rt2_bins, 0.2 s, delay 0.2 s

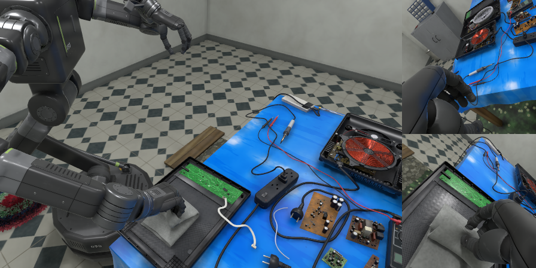R 373 -494 64, 10 10 -99, 70 70 14, 0, tips 19 54 122, 21 72 125, 3 52 127, -13 58 121, -27 60 109. L 435 -22 326, 16 -7 -98, -93 33 -17, 28, tips 15 -25 124, 21 -68 125, 4 -68 125, -12 -69 122, -28 -71 109. Camera 428 -914 667, 8 77 -63, 99 -10 0

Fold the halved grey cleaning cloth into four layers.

0 125 125 123 136 120 128 255 128 128 128 128 128 128 128 128 128 128 128 128 128 128 128 128 128 128 128 128 128 180 128 128 128 128 128 128 128 128 128 128 128 128 128 128 128
